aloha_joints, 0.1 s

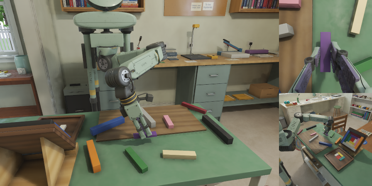R joints -52 105 96 95 92 97 -131, 761 134 62, 0 37 -93, 100 1 0, 24. Torso joints 619. Camera 1313 30 450, -92 14 -37, 16 99 -1
[-0.907, 1.835, 1.682, 1.655, 1.600, 1.694, -2.295, 0.20, 0.619]

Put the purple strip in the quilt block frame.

[-0.905, 1.853, 1.666, 1.645, 1.582, 1.712, -2.284, 0.15, 0.619]
